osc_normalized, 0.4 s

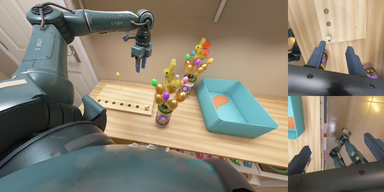R 409 -378 484, -1 0 -100, -70 -72 1, 110. L 462 349 329, -4 9 -100, 100 8 -3, 42. Base. Head 37 46. Camera 94 48 599, 56 42 -72, 60 -80 0

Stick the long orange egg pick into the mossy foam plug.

[0.000, 0.000, 0.000, 0.000, 0.000, 0.000, -1.00, -0.080, 0.548, -0.220, -0.057, -0.016, -0.160, 0.23, 0.000, 0.000, 0.000, 0.000, 0.000]
